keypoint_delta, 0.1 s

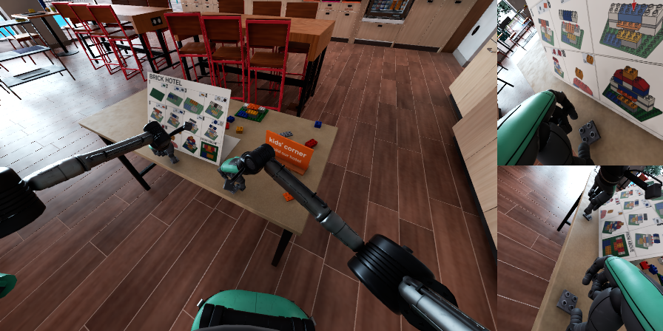R -68 508 357, -1 100 1, -78 -1 63, 24, tips 16 20 106, 16 74 108, 6 43 74, -10 40 66, -21 39 59. L -338 522 508, 0 100 -1, 62 -1 -79, 24, tips 16 -20 106, 16 -74 107, 6 -44 74, -10 -40 66, -22 -39 60. Base. Head 7 40. Camera 1264, -1 75 66, 100 2 0

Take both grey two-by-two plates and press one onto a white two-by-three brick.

R500500500504501498497501503t500500500i500500500m500500500r500500500l500500500 L500522501502501498497501505t500500500i500501500m500500500l500500500 B500500500
